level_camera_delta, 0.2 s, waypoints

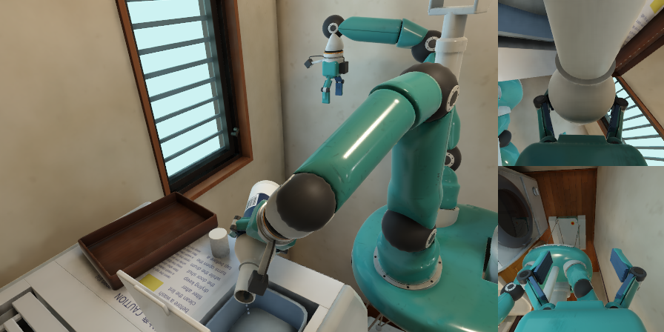R 264 316 1112, 0 100 0, 60 0 80, 96. L -27 388 478, -32 72 62, -86 -49 13, 69. Camera 457, -4 44 90, 100 10 0

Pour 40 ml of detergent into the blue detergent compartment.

R500500500 L500499500500500500490
